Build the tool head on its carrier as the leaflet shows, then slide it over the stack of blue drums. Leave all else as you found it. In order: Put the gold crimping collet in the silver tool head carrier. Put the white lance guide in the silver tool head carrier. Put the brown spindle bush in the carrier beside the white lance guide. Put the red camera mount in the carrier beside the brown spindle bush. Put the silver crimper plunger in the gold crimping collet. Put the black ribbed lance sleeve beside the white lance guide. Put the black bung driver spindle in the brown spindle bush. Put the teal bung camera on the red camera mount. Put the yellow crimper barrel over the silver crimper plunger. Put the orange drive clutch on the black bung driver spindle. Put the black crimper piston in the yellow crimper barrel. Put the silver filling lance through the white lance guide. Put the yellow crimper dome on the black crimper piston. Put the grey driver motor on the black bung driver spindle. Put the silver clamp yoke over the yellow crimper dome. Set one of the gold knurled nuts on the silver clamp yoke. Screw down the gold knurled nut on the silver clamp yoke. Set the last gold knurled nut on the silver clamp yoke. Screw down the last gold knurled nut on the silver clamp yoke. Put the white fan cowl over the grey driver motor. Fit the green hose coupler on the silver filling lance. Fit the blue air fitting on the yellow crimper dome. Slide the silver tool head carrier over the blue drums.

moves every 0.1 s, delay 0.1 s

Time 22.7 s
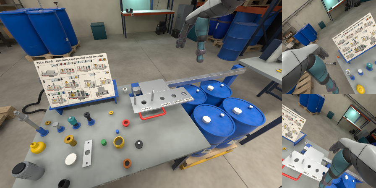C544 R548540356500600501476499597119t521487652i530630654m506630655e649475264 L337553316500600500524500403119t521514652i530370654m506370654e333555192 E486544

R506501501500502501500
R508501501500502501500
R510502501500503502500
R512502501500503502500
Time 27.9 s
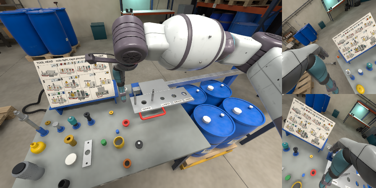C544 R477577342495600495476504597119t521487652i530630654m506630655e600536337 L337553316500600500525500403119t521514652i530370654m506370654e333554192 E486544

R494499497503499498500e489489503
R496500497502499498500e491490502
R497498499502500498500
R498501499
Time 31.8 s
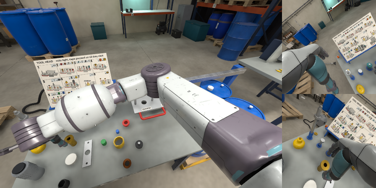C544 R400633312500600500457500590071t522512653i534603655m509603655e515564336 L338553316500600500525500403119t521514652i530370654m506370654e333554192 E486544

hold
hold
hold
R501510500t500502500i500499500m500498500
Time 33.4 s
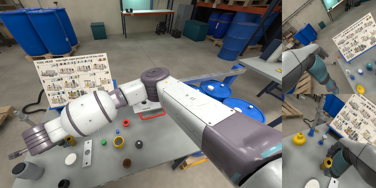C544 R400642312500600500457500590040t521525654i534585655m509585655e516568335 L337553316500600500525500403119t521514652i530370654m506370654e333554192 E486544

Rt501510498i499495498m500494498
Rt501517496i499492497m500490497
hold
Rt501517497i499491498m500491497
R500498500m500490497
R500492500
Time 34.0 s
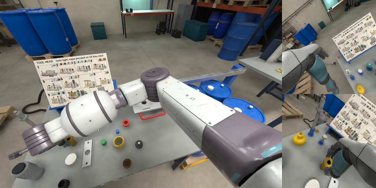C544 R400642312500600500457500590037t521527653i534584654m509584654e516568335 L338553316500600500525500403119t521514652i530370654m506370654e333554192 E486544

R500485500
R500478500t502520496i499490498
R500476500t502522495m500489497e500486503
R500483500t502525494i498488497m499488496
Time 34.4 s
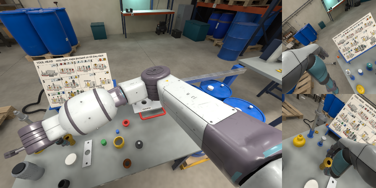C544 R400637312500600500457500590037t521526653i534584655m509584655e516566336 L338553316500600500524500403119t521514652i530370654m506370654e333554192 E486544

Rt502524494
hold
hold
R501489501
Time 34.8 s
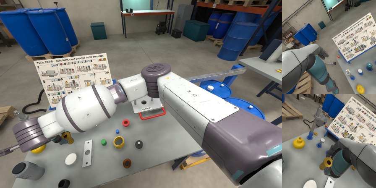C544 R400633312500600500457500590036t521527653i534584655m508584655e516564337 L337554316500600500525500403119t521514652i530370654m506370654e333554192 E486544

R502477501
R507464502500501500500e506480506
R514457504e511475508
R523454508500501500500e520474510
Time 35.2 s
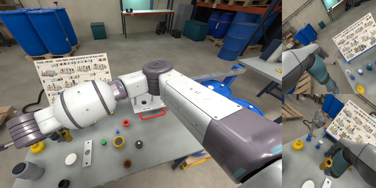C544 R401625312500600500458500591036t521527653i534584655m508584655e517559338 L338554316500600500524500403119t521514652i530370654m506370654e333554192 E486544

R530457511500502500500e528476511
R537462514500502499500e534478511
R542468515500502499500e541481511
R546474516e546484509
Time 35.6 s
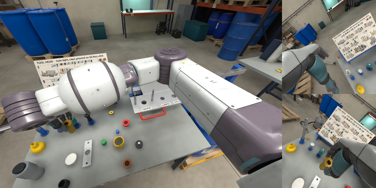C544 R416606317500600500460500592036t521527653i534584655m508584655e534548344 L337553316500600500524500403119t521514652i530370654m506370654e333555192 E486544

R548478517500502499500e549486507
R549480518e552488505
R549483518500502499500e552489502
R549483518499502499500e556490500
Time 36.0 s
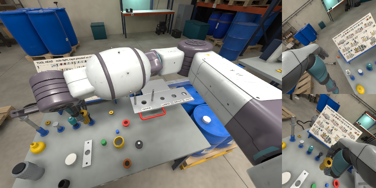C544 R433597323499600501462499593036t521527653i534584655m508584655e550544346 L337553316500600500524500403119t521514652i530370654m506370654e333554192 E486544

R549482519499502499500e556489497
R549482519500502499500e555489494
R547480520500502500500e555488491
R546478521500502500500e555489488
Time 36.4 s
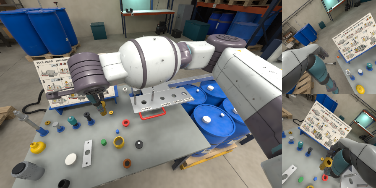C544 R455590331500600500465499594036t521527653i534584655m508584655e574539344 L338553316500600500524500403119t521514652i530370654m506370654e333554192 E486544

R545478522500502499500e553488486
R544476522500502499500e549486483
R543475523e548488481
R542475524499502500500e546489479
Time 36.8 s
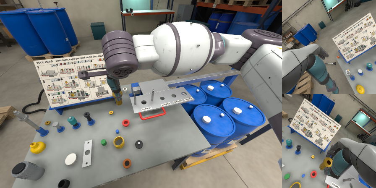C544 R474581341500600501467499594036t521527653i534584655m508584655e597535338 L338554316500600500524500403119t521514652i530370654m506370654e333554192 E486544

R541477525e543491478
R540484525500502500500
R539498524
R532517520500502499500
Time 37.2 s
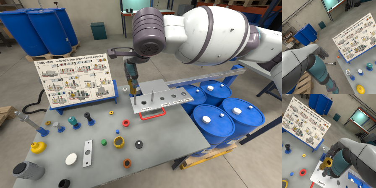C544 R492573351500600500469500595036t521527653i534584655m508584655e616533329 L337554317500600500524500403119t521514652i530370654m506370654e333555192 E486544

R524534516500502499500
R514543509500502500500e516519490
R507543505e509517494
R503533501501501500500e504514497
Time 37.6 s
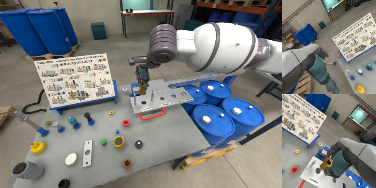C544 R503588358500600499472501596036t521527653i534584655m508584655e627541321 L337554316500600500525500403119t521514652i530370654m506370654e333555192 E486544

R501521500501501500500e501510499
R500509499e499504500
hold
R499498500
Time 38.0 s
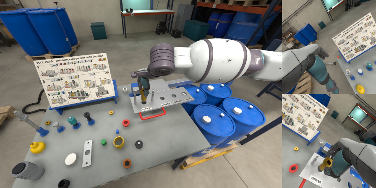C544 R504596358500600500473500596036t521527653i534584655m508584655e627543321 L338553316500600500524500403119t521514652i530370654m506370654e333554192 E486544

hold
hold
hold
R500506500
R500512500499500499500
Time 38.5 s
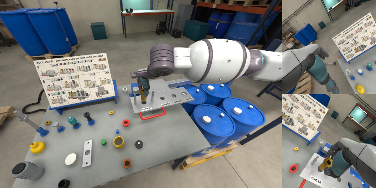C544 R504596358500600500473500596036t521527653i534584655m508584655e627543321 L337553316500600500525500403119t521514652i530370654m506370654e333554192 E486544

R501514500
R500512500
R500509499
R500507499
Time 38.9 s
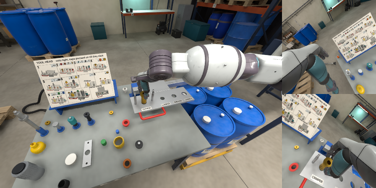C544 R504602358501600499473501596036t521527653i534584655m508584655e627547321 L337553316500600500525500403119t521514652i530370654m506370654e333554192 E486544

hold
hold
R500498500
hold
